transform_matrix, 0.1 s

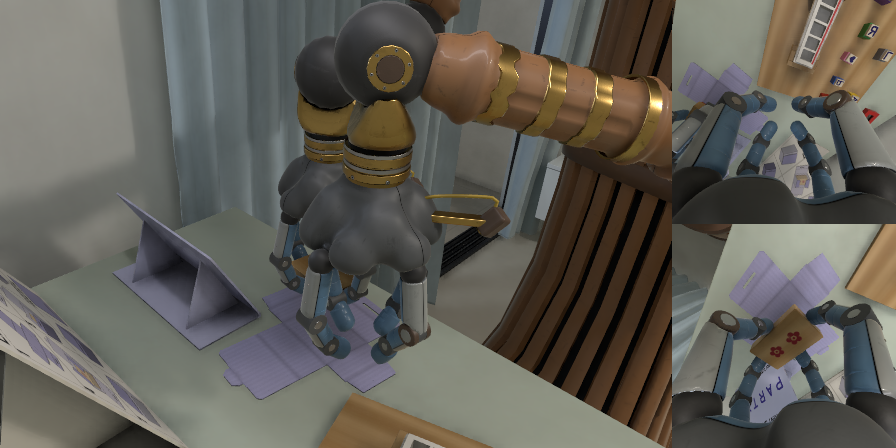R 642 -55 111, 0 0 -100, 100 8 0, 51, tips 0 -34 178, 54 0 178, 0 36 178, -52 0 178. L 719 136 179, 0 0 -100, -7 100 0, 38, tips 0 29 179, 28 0 178, 0 -28 178, -28 0 178. Camera 1006 492 568, -50 -71 -50, -83 55 4
right matrix: -0.082 0.997 -0.003 0.642 0.997 0.082 -0.003 -0.055 -0.002 -0.003 -1.000 0.111; gripper: 0.051; thumb: 0.000 -0.034 0.178; index: 0.054 0.000 0.178; middle: 0.000 0.036 0.178; ring: -0.052 0.000 0.178
left matrix: -0.997 -0.073 0.001 0.719 -0.073 0.997 -0.002 0.136 0.000 -0.002 -1.000 0.179; gripper: 0.038; thumb: 0.000 0.029 0.179; index: 0.028 0.000 0.178; middle: 0.000 -0.028 0.178; ring: -0.028 0.000 0.178

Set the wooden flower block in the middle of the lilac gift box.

right matrix: -0.082 0.997 -0.003 0.642 0.997 0.082 -0.003 -0.054 -0.003 -0.003 -1.000 0.101; gripper: 0.036; thumb: 0.000 -0.005 0.162; index: 0.010 -0.002 0.159; middle: 0.000 -0.005 0.153; ring: -0.008 -0.001 0.159
left matrix: -0.997 -0.073 0.001 0.719 -0.073 0.997 -0.001 0.137 -0.001 -0.001 -1.000 0.169; index: 0.029 0.000 0.179; middle: 0.000 -0.029 0.179; ring: -0.029 0.000 0.179
